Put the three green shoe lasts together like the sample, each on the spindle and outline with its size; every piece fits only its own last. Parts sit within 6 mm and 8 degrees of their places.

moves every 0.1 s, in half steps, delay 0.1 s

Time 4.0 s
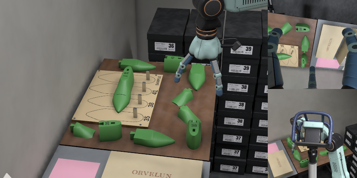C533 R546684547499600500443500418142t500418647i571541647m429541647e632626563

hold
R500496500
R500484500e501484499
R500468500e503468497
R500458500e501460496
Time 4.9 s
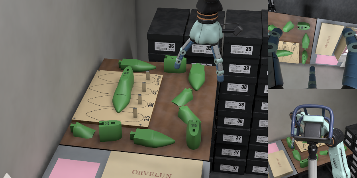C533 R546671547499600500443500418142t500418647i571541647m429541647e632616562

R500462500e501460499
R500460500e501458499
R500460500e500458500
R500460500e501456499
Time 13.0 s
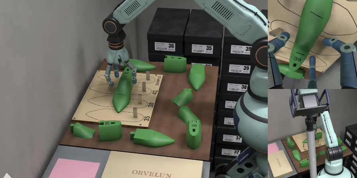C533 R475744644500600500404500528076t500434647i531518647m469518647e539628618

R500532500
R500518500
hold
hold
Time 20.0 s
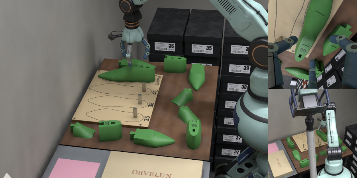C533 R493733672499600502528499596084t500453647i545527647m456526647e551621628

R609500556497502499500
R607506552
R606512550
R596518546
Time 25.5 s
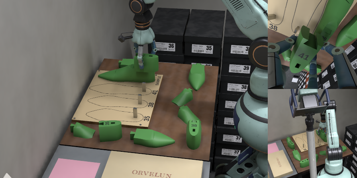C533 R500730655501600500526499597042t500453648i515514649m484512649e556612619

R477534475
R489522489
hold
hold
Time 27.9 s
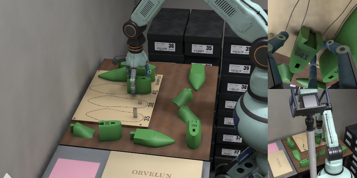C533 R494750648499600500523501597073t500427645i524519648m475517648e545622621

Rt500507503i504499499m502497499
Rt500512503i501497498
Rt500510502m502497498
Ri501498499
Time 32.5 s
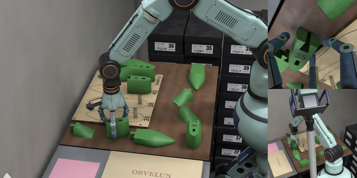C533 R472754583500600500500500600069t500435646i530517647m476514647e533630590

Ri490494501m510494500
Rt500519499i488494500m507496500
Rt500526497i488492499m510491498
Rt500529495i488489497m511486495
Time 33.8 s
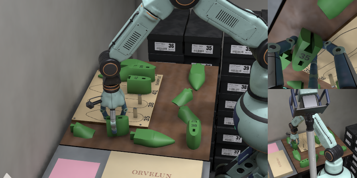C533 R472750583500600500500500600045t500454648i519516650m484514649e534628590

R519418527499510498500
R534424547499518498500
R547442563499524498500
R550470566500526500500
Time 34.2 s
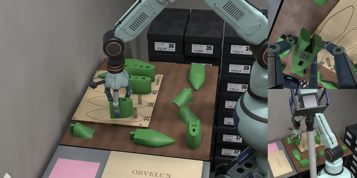C533 R477734591500600500510500600045t500454648i518516650m484514649e543618593

R545496559502524499500
R529516540501516497500
R515522522501508497500
R506516509
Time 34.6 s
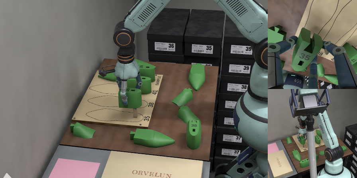C533 R486734602500600500524500597045t500454648i518516650m484514649e549612598

hold
hold
hold
R502504499501502502500
R502508499
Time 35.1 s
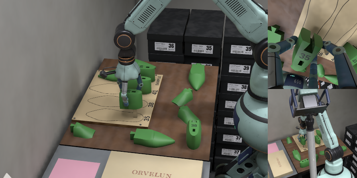C533 R486736603501600500525499597045t500454648i518516650m484514649e548613598

R502510499501500502500
R502512499
R500516500
R500522500
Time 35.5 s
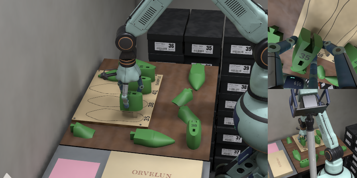C533 R486738603500600501525499597045t500454648i518516650m484514649e548614598

R500532500
R500536500
R500532500
R500528500
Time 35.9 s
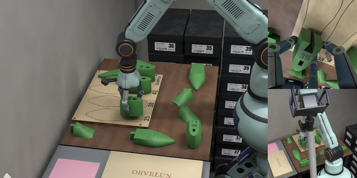C533 R486745603500600501525499597045t500454648i518516650m484514649e544617599

R500518500
R500510500
hold
hold
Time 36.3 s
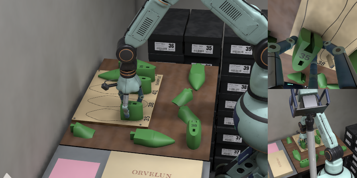C533 R486750603500600501525499597045t500454648i518516650m485514649e542620599

Rt500503499i508504500m497498499
Rt500492499i513507500m489506499
Rt500489499m491505499
Rt500488500i514508500m489505499
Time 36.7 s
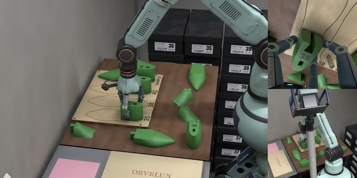C533 R486750603499600501525499597056t500450647i526520650m480517648e542620599

R500502500t500499500i509504499m488505500
Rt500507500i505500498m492501500
R500500500t500510499i501497497m496499499
Rm499498499
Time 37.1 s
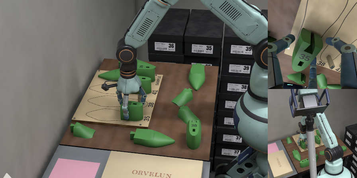C533 R486750603500600501525499597072t500448647i536524649m468521648e541620599

Ri500498498
hold
Rt500501500
hold
R500496500t500502500
R499474498
R500450496500498500500t500503500
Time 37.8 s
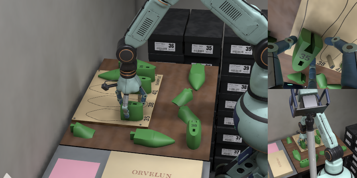C533 R486750602500600501525499597068t500452647i535521647m468519647e542620599

R511428489500490500500t500501500
R522420480500478500500t500499500
R542442466500458500500
R564470455499440498500
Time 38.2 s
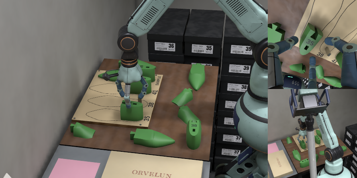C533 R489735600499600501517499599067t500454647i535521647m468519647e551611597

R572486449499430498500
R574494449499428498500
R572498449499430498500
R571500452499432498500
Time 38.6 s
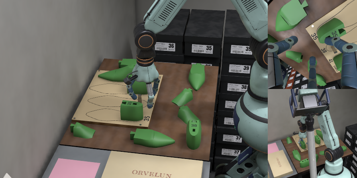C533 R504731589499600501468499595068t500453647i535521647m468519647e562603593

R573502451499430498500
R572506449499430498500
R570510450499432496500
R570514450499430496500
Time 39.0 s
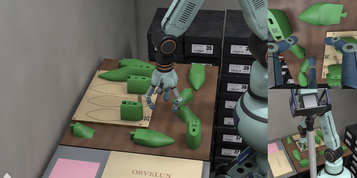C533 R519731579498600501424498565068t500453647i535521647m468519647e571599590

R566520454499436498500
R556524462497448499500
R539528474497462499500
R524528484499478498500
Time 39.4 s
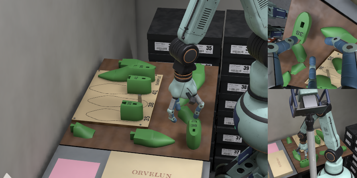C533 R532735570499600501404499527068t500453647i535521647m468519647e574598587

R510518492499490498500
R503506497
hold
hold
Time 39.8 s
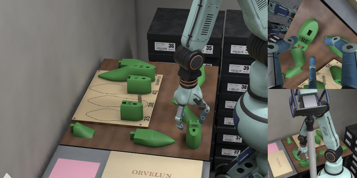C533 R537739566500600500401500512068t500453647i535521647m468519647e571599585

Rt500481500i489493500m508495499
hold
hold
hold
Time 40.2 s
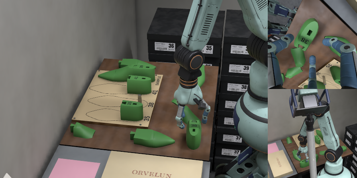C533 R537739566500600500401500512068t500439647i528516647m473516647e571599585

Rt500499500m501499500
hold
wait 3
R501522502
R500544504
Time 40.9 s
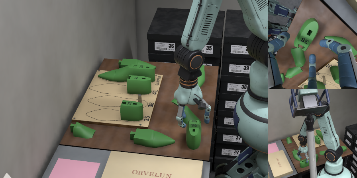C533 R537739566500600500401500512065t500434647i524514647m476514646e571599585

R500554504
R501552502
R500540500501500502500
R500528500
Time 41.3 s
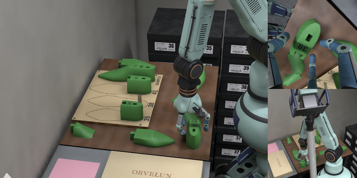C533 R537750567501600500401501512065t500434647i524514647m476514646e560605582

R500516500
hold
hold
hold
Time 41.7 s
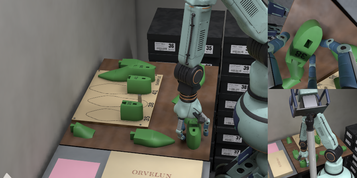C533 R537754567500600500401500512065t500434647i524514647m476514646e556608580

Rt500526500i489494500m510494500
hold
Rm510494500
Rt500520497i491493498m509493499
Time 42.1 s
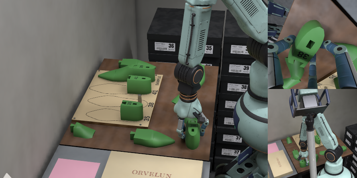C533 R537754567500600500401500512047t500450648i518512648m481513648e557607580

Rt500529494i489489496m511489497
Rt500529494i488485494m510486496
Rt500527494i488481492m509484495
R500502500i488477489
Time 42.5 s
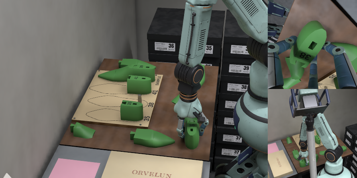C533 R537753567500600500401500512044t500453647i516514649m484514650e557607581

Ri489476489
hold
hold
R500478500
R495454504500496500500
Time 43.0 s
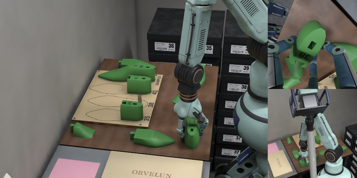C533 R537753567500600500401500512043t500452647i516513649m484514650e557607581

R479440523500478500500
R456438546500460500500
R437450562500446500500
R428466572500436500500
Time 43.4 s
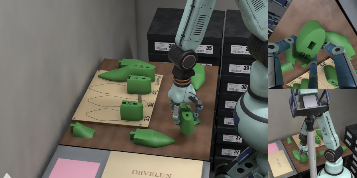C533 R530740574499600500400499490043t500452647i516512649m484514650e567601587

R425478576500434500500
R422482579500432500500
R422488579501432502500
R424492578499434503500
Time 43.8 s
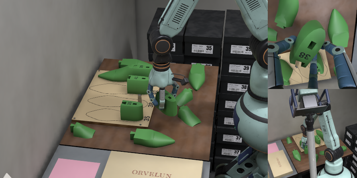C533 R513735591499600499418498443043t500452647i516512649m485514650e565602593

R424494578499434503500
R425498576501434502500
R431502571501440502500
R442504560501450502500
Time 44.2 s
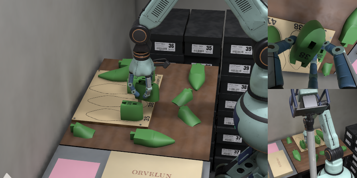C533 R497734607499600497455497411043t500452647i516512649m485514650e557607600

R455506544501462502500
R471508529501474502500
R486506514
R495502504501496502500
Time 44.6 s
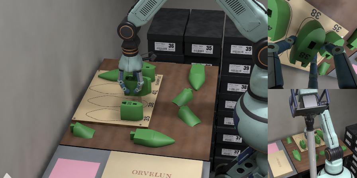C533 R488736616499600496479496402043t500452647i516512649m485514650e550613605

hold
R502498499
R502498499502502499500
R501504502
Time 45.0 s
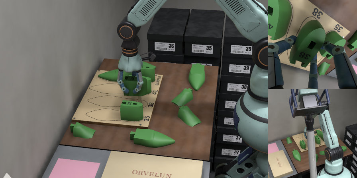C533 R488736616498600497479496402043t500452647i516512649m485514650e550613605

R500508504501502502500
R500510504
R501510502
R500516500
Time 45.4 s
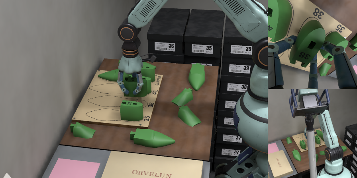C533 R488738617498600497478497402043t500452647i516512649m485514650e549613605

R500524500
R500532500
R500536500
R500534500
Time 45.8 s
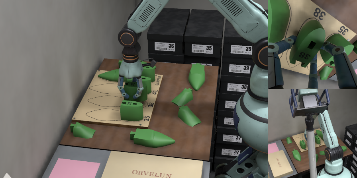C533 R488744617498600497478497402043t500452647i516512649m485514650e547616606

R502526499
R502518499
R500510500
R500504500
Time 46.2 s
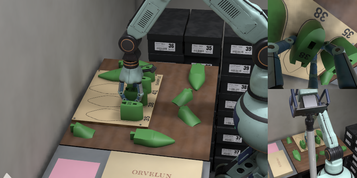C533 R488750617498600497478497402043t500452647i516512648m485513650e543619607

hold
hold
Rt500493500i511506500m488507500
Rt500490499i509505498m490506499
Rt500488499i509505498m491505498
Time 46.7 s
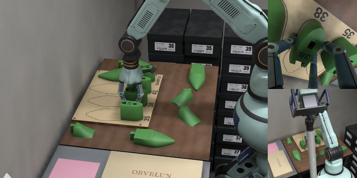C533 R488750617498600497478497402048t500450647i518514648m482515649e543620607

Rt500494499i511506499m488506499
R500502500t500503500i507503500m493502499
Rt500507500i504500500m495500499
R500500500t500507500m499498499
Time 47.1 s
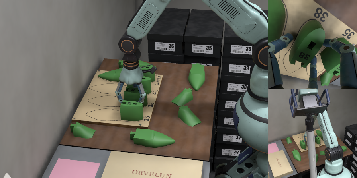C533 R488750617498600497478497402069t500444647i529519647m470521648e543620607

Rm499498499
hold
Rt500501500
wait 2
R501472502
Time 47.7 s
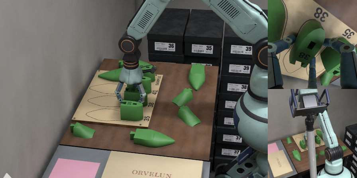C533 R488750617498600497478497402065t500449646i530518647m469518647e543620607

R500440500
R504422490500502500500
R508422471
R510448429499506498500
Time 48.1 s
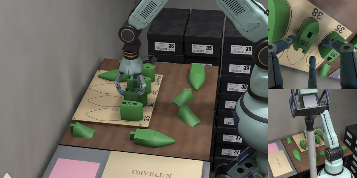C533 R489737615497600497477497403065t500449646i530518647m469518647e549614605

R515478388501512497500
R519498371503514497500
R521504369503512497500
R520512373501512497500
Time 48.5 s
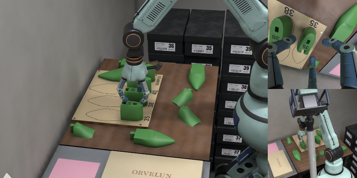C533 R493732591499600499469499405065t500449646i530518647m469518647e555608596

R519524376499512498500
R516542390499510498500
R512556411500508500500
R508556445500506500500
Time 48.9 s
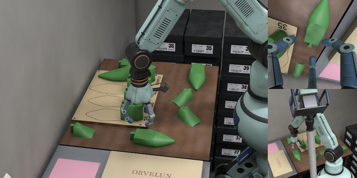C533 R497739566500600501462500408065t500449646i530518647m469518647e552610584

R505546474
R502528495
R500510500
hold
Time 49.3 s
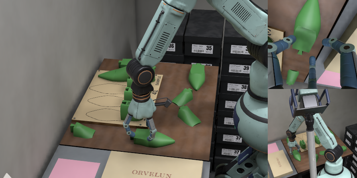C533 R498747561500600501460501408065t500449646i530518647m469518647e547615579

hold
Rt500489500i503501500m498501500
Rt500486500
Rt500487500
Rt500490500
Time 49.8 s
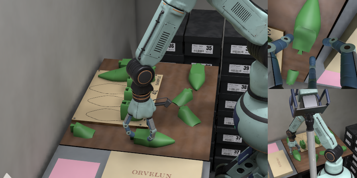C533 R497747561500600500460500408073t500440647i531518647m468519647e547615580

Rt500492500
Rt500492500
Rt500492500
hold
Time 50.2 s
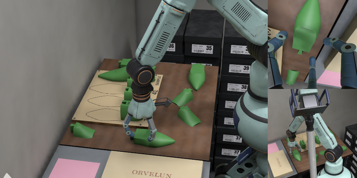C533 R497747561500600500460500408081t500430647i532519647m467519647e547615580

hold
hold
R500516500
R498532501
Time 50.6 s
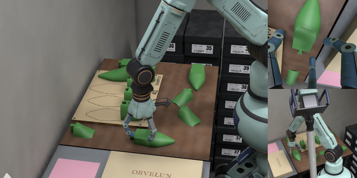C533 R497747561500600500460500408085t500423647i532519647m467519647e547615580

R498538501
R498536501
R500530500
R500522500
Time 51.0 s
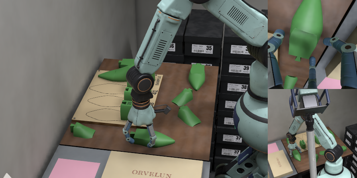C533 R497754561500600500460500408085t500423647i532519647m467519647e542620578

R500512500
hold
R502500499500498500500
hold
